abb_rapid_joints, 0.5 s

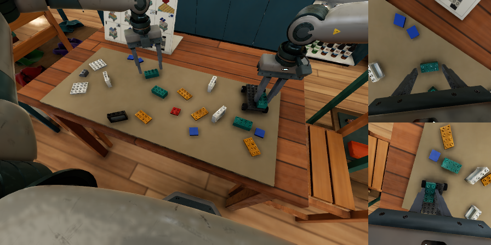R joints 109 32 -116 106 -78 71 -117, 586 -156 67, 0 0 -100, -10 100 0, 30. L joints 107 45 -117 92 102 -75 77, 650 325 56, 0 0 -100, 56 -83 0, 82. Torso joints 553. Base. Camera 123 20 514, 52 15 -84, 27 -96 0
T_ROB_R: MoveAbsJ [109.5,32.0,-116.0,106.1,-78.2,71.1,-117.2], vmax, fine, tool0;
T_ROB_R: g_MoveTo 30.5;
T_ROB_L: MoveAbsJ [107.0,45.0,-117.2,92.0,101.7,-74.8,76.9], vmax, fine, tool0;
T_ROB_L: g_MoveTo 81.7;
Set_torso [552.6];
Set_base [0.0,0.0,0.0];

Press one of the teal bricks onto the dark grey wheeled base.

T_ROB_R: MoveAbsJ [108.0,32.0,-116.4,105.7,-79.5,70.1,-117.1], vmax, fine, tool0;
T_ROB_R: g_MoveTo 20.5;
T_ROB_L: MoveAbsJ [106.8,44.7,-117.2,91.4,101.9,-74.8,76.6], vmax, fine, tool0;
Set_torso [551.6];
Set_base [-0.1,-0.1,0.0];
